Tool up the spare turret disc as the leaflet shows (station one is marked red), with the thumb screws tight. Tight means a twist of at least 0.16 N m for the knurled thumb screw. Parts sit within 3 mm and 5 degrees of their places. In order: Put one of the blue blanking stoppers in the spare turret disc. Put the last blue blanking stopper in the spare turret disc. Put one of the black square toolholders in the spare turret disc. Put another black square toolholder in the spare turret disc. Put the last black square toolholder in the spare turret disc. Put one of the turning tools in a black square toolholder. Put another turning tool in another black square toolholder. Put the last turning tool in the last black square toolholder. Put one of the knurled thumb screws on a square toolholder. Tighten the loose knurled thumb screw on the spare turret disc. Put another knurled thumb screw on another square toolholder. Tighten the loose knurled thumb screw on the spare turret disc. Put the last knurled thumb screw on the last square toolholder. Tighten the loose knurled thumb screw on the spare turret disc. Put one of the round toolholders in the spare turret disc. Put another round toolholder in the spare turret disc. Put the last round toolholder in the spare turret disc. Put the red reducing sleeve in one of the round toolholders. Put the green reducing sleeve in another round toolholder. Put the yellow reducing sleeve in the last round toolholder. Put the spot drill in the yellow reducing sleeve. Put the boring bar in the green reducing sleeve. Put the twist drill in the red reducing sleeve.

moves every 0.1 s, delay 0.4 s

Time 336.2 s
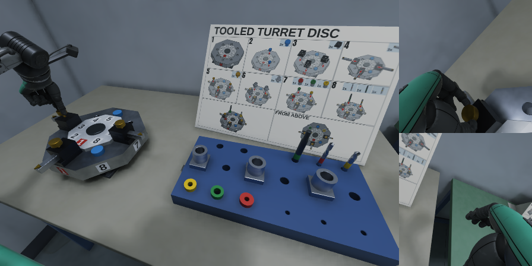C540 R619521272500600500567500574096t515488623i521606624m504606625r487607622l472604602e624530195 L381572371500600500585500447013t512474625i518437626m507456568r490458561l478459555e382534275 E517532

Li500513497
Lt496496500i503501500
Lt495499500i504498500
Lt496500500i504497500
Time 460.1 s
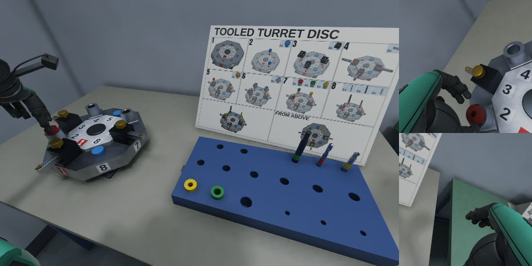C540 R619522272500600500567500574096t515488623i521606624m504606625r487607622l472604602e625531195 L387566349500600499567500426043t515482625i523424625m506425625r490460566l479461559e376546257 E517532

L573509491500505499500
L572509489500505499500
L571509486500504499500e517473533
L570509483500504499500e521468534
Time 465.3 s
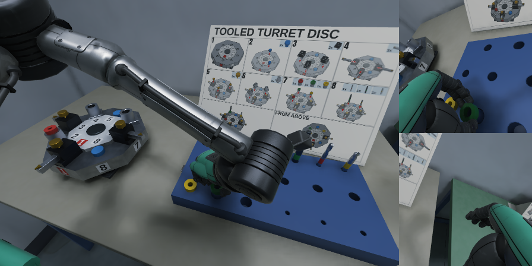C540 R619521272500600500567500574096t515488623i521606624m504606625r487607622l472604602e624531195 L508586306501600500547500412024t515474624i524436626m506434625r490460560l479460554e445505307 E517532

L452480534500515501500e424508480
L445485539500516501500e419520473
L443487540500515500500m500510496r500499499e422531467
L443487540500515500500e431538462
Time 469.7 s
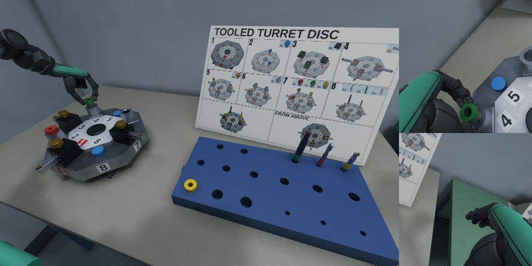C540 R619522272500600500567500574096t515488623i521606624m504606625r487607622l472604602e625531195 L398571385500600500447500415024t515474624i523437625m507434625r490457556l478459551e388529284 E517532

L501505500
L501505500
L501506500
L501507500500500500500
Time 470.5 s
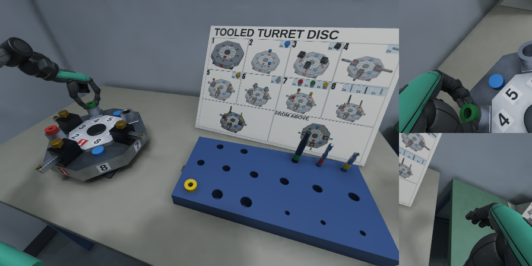C540 R619522272500600500567500574096t515488623i521606624m504606625r487607622l472604602e625531195 L398575386500600501447501415024t515475624i523438625m507435624r490457556l478459551e387530284 E517532

hold
hold
L501500500t501489498i499504499m500504499
Lt500499500i500500501m500501500
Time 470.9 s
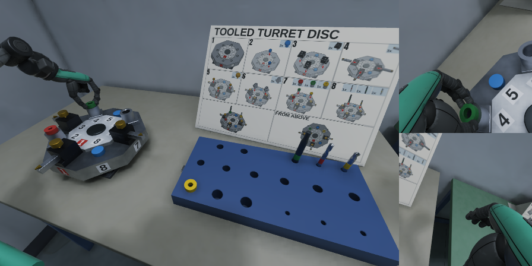C540 R619522272500600500567500574096t515488623i521606624m504606625r487607622l472604602e625531195 L398575385500600500447500415024t515475624i524437625m506435624r490457556l478459551e387530284 E517532

Lt500501500i500499500m500499500
Lt500501500i500499500m500498500
Lt500501500i500498500m500498500
Lt501502500i500497500m500497500
Lt501504500i500493500m500495500r500502503l500500502
Li500493500r501503504l500501503
Lt500500499m501497500r500500505l501502506
Lr500500503l501501503
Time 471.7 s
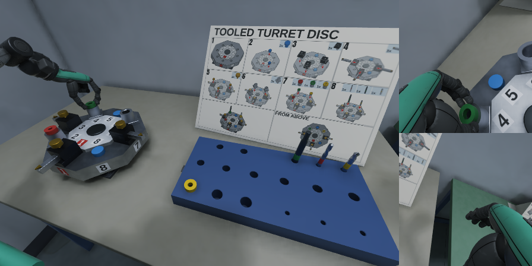C540 R619522272500600500567500574096t515488623i521606624m504606625r487607622l472604602e625531195 L398575385500600500447500415030t515478625i524435625m505432625r490457556l478459551e387530284 E517532

Lt500499500i500499500r500500502
Lr500500502l500500502
Lr500500502
Lr500500502
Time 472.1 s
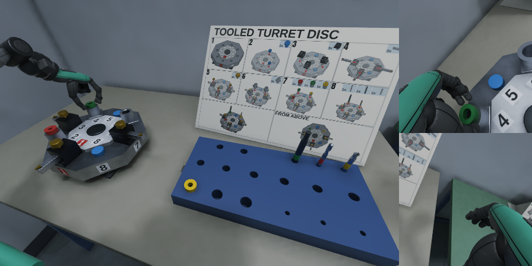C540 R619522272500600500567500574096t515488623i521606624m504606625r487607622l472604602e625531195 L398575385500600500447500415037t515480624i524428625m506428625r490459561l479460556e387530284 E517532

Lr500500502l500500502
L500498500t500502500i500497500m500497500r500500502
L500488500
L501476499r500501501
L505466495r500501501
L512465489500502500500
L525477479500509500500
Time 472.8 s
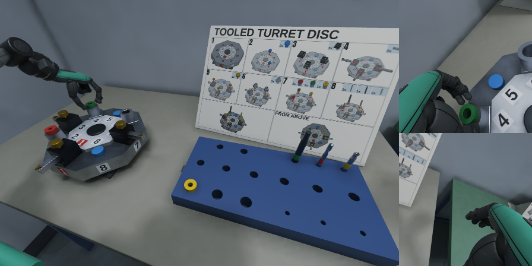C540 R619522272500600500567500574096t515488623i521606624m504606625r487607622l472604602e625531195 L398574385500600500447500415040t515481625i524426625m506426625r490459565l478460559e387530284 E517532

L537493470500517501500
L547503463500522500500
L552507459499523500500
L554509457499523500500
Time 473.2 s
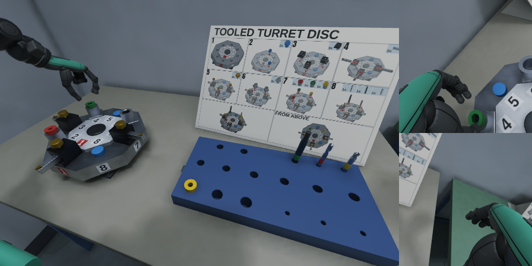C540 R619522272500600500567500574096t515488623i521606624m504606625r487607622l472604602e625531195 L401562383501600500445501416042t515482625i524424625m506425625r490460566l478460559e386529281 E517532

L555509456499523500500
L555509456499522499500
L555509456499522499500
L554509457499523499500
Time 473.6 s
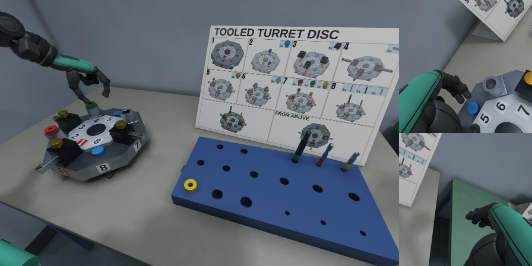C540 R619522272500600500567500574096t515488623i521606624m504606625r487607622l472604602e625531195 L420563368499600501423500436042t515482625i524424625m506425625r490460566l478460559e382533275 E517532

L555510457499523499500
L555509457499522499500
L555509456499522500500e506492511
Re500500500 L555509456499522500500e509488516
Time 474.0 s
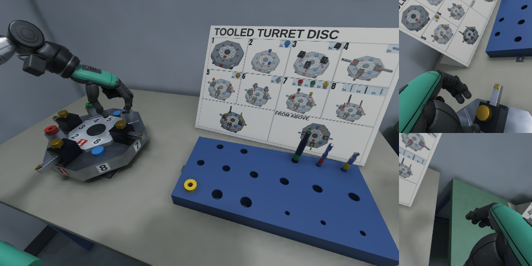C540 R619522272500600500567500574096t515488623i521606624m504606625r487607622l472604602e625531195 L442566350499600501408500462042t515482625i524424625m506425625r490460566l478460559e381534272 E517532

L554509456499523499500e512487520
L553510458499523499500e517488525
L551511461499523499500e521486528
L542521467499518500500e519490525
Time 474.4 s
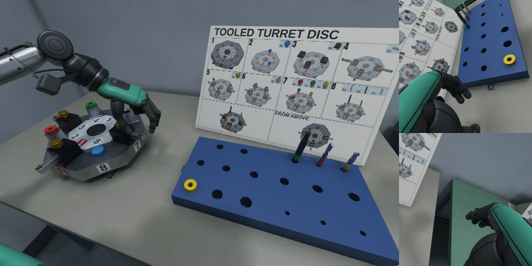C540 R619522272500600500567500574096t515488623i521606624m504606625r487607622l472604602e624531195 L464570333499600501400499492042t515482625i524424625m506425625r490460566l478460559e383532277 E517532

L531530474499512499500e517496520
L517534485
L507530493l501501501
L501519499
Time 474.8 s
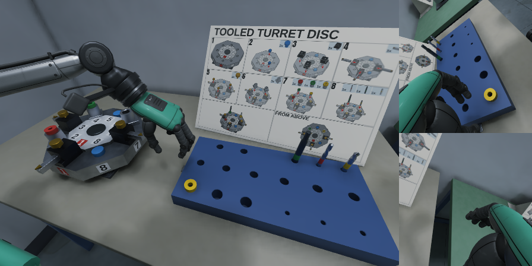C540 R619522272500600500567500574096t515488623i521606624m504606625r487607622l472604602e624531195 L485574317499600501403499523042t515482625i524424625m506425625r490460566l478460559e390527287 E517532

hold
hold
hold
L500508499
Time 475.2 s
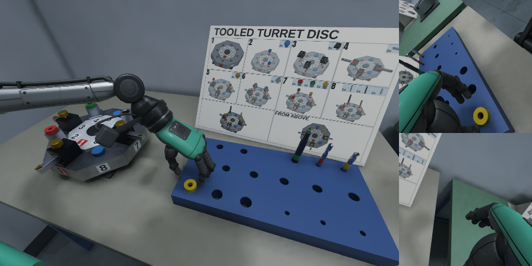C540 R619522272500600500567500574096t515488623i521606624m504606625r487607622l472604602e625531195 L491586311500600500405500530042t515482625i524424625m506425625r490460566l479461560e393528290 E517532

L499515499
L499519499
L499517500
L500511500501500500500
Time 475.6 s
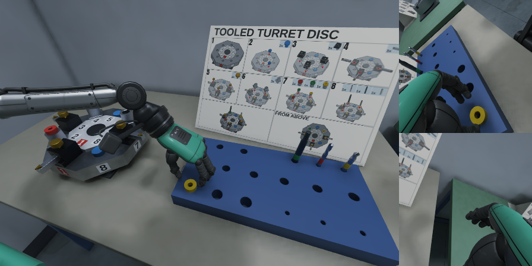C540 R619522272500600500567500574096t515488623i521606624m504606625r487607622l472604602e625531195 L491588312500600500404500530042t515482625i524424625m506425625r490460566l479461560e393528290 E517532

hold
hold
hold
Lt500495500i500505500m500504500
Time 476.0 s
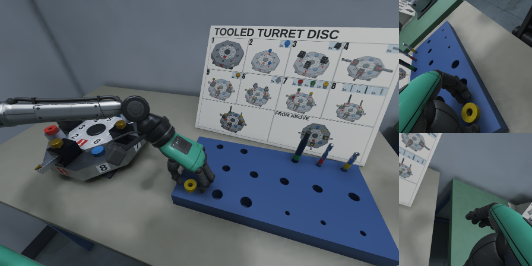C540 R619522272500600500567500574096t515488623i521606624m504606625r487607622l472604602e625531195 L491594311500600500404500530042t515482625i524424625m506425625r490460566l479461560e393530291 E517532

hold
Lt500495500m500504500
Lt500495500i500505500m500504500
Li500505500m500504500
Lt500495500i500505500m500504500
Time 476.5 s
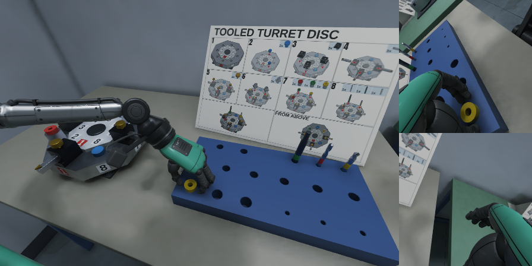C540 R619522272500600500567500574096t515488623i521606624m504606625r487607622l472604602e625531195 L491594311500600501404500530038t515480625i524427625m506427625r490460566l479461560e393530291 E517532

Lt499501499i500505500m500504500
Li500500499m500504501
Lt500493498i500502499m500501499l500500499
Lt501483497i499504499m500503498r500500497l500500498
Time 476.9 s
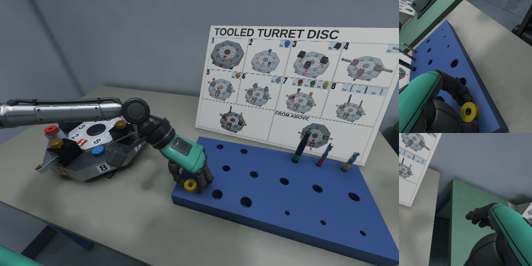C540 R619522272500600500567500574096t515488623i521606624m504606625r487607622l472604602e625531195 L491594311500600501404500530029t515476625i524433625m506432625r490460566l479461560e393530291 E517532

Lt502477494i499509498m499506497l501500497
Li499510498m499509497r500500497
L500497500t502481495i499510497r500500497l501499497
L500491500i498510497r500500497
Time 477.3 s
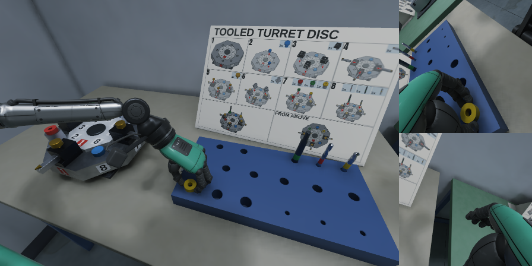C540 R619522272500600500567500574096t515488623i521606624m504606625r487607622l472604602e625531195 L491594311500600501404500530027t515476624i524434625m506433625r490460566l479461559e393530291 E517532

L500484500r500500497l500500498
L500479499r500500497l500500498
L501476499e499491499
L501474500r500499497l500499498
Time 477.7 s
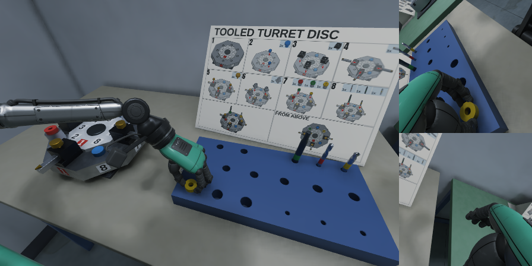C540 R619522272500600500567500574096t515488623i521606624m504606625r487607622l472604602e625531195 L491594311500600501404500530024t515473624i524434625m506433625r490460562l479461556e393530290 E517532

L497471504
L491468510500499500500
L480468522500497500500i499510497r500499499l500499499
L468474535499496500500
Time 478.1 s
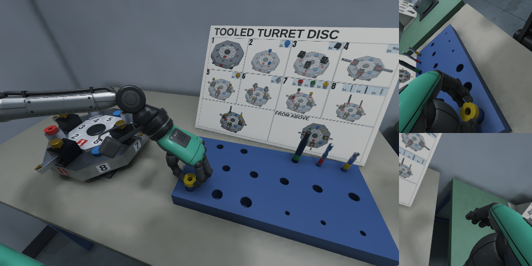C540 R619522272500600500567500574096t515488623i521606624m504606625r487607622l472604602e625531195 L491585311500600501404500530024t515473624i523434625m506433625r490460559l479460554e392528289 E517532

L458480545499495500500
L455483550500494501500r499499499l500499499
L455483551500494501500e499498497
L455482550500494501500e503493502
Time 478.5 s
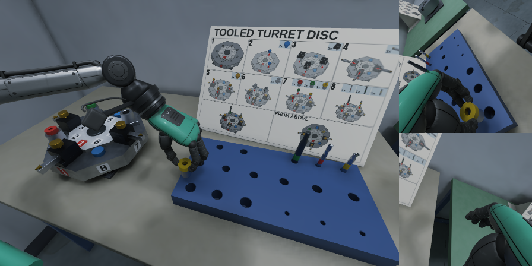C540 R619522272500600500567500574096t515488623i521606624m504606625r487607622l472604602e624531195 L485573318500600501404500527024t515473624i523434625m506433625r490459557l478459552e390527286 E517532

L455482550500494501500
L455482550500494501500
L455483550500494501500
L455482550500494501500
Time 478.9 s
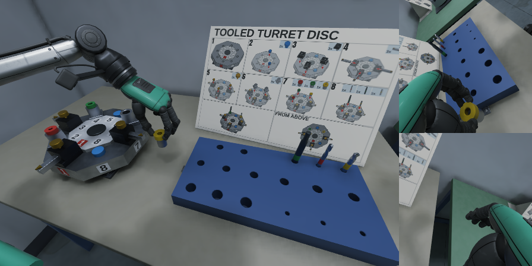C540 R619522272500600500567500574096t515488623i521606624m504606625r487607622l472604602e625531195 L468566337501600500402501520024t515473624i524434625m506433625r490458556l478458551e389527285 E517532

L457487549501494501500e522488520
L460495546501494501500
L469507535501496501500
L483520519
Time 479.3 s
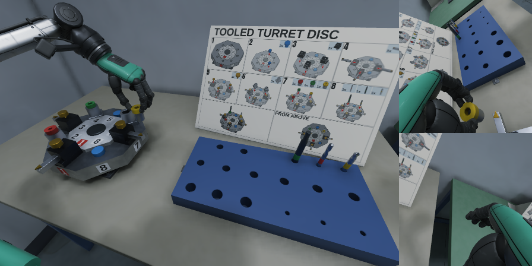C540 R619522272500600500567500574096t515488623i521606624m504606625r487607622l472604602e625531195 L449559357500600499401501511024t515473624i524434625m506433625r490458556l478458551e394524290 E517532

L494521508
L498512502
hold
hold
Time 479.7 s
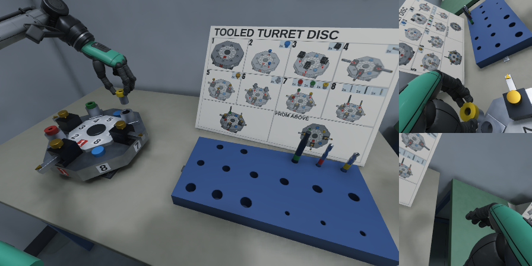C540 R619522272500600500567500574096t515488623i521606624m504606625r487607622l472604602e625531195 L435559373501600500400501505024t515473624i524434625m506433625r490458556l478458551e402523297 E517532

hold
L500500500
L499502499
L499504498
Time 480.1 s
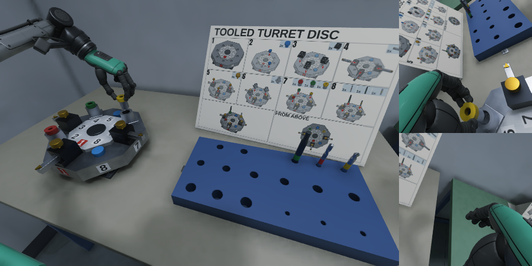C540 R619522272500600500567500574096t515488623i521606624m504606625r487607622l472604602e625531195 L434563374500600500400500505024t515473624i524434625m506433625r490458556l478458551e402524298 E517532

L499505497
L499505498
L500505499
L500505500
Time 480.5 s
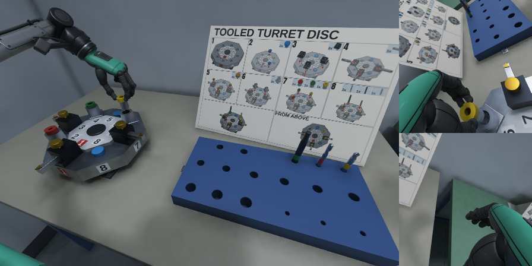C540 R619522272500600500567500574096t515488623i521606624m504606625r487607622l472604602e625531195 L434564374500600500400500505024t515473624i524434625m506433625r490458556l478458551e401525297 E517532

L500505500
L500505500
L500505499
L500505499
